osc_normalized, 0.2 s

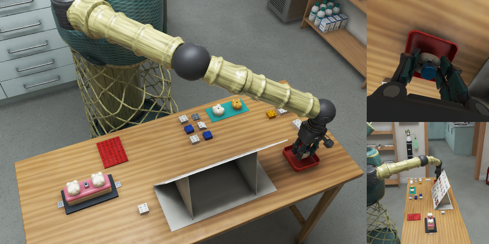R 892 213 54, -1 0 -100, -32 -95 0, 45. Base. Camera 1195 -675 1204, -48 42 -77, 65 76 1

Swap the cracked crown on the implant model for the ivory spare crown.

[0.001, -0.001, -0.088, 0.000, 0.000, 0.000, 0.35, 0.000, 0.000, 0.000]
